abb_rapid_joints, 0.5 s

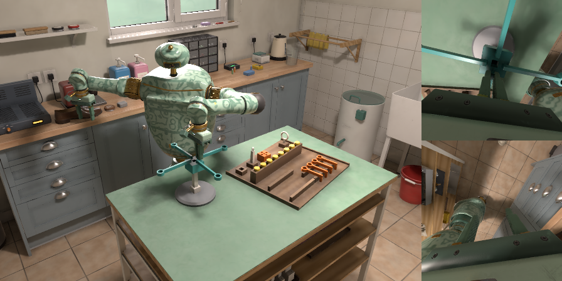R joints 140 89 -102 128 165 -143 98, 336 -392 186, -2 0 -100, 1 -100 0, 60. L joints 122 50 -97 92 145 -121 50, 531 287 184, 0 0 -100, -57 -82 0, 7. Torso joints 252. Base. Camera 1688 721 904, -84 -28 -47, -31 95 -1
T_ROB_R: MoveAbsJ [140.2,88.8,-102.3,128.1,164.8,-143.1,98.2], vmax, fine, tool0;
T_ROB_R: g_MoveTo 59.9;
T_ROB_L: MoveAbsJ [122.0,49.5,-97.1,92.4,145.1,-121.0,49.6], vmax, fine, tool0;
T_ROB_L: g_MoveTo 6.8;
Set_torso [252.3];
Set_base [0.0,0.0,0.0];

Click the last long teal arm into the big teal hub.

T_ROB_R: MoveAbsJ [140.2,88.8,-102.3,128.1,164.9,-143.2,98.2], vmax, fine, tool0;
T_ROB_L: MoveAbsJ [122.1,49.7,-97.1,92.8,144.7,-120.9,49.7], vmax, fine, tool0;
T_ROB_L: g_MoveTo 23.8;
Set_base [0.1,0.0,0.0];
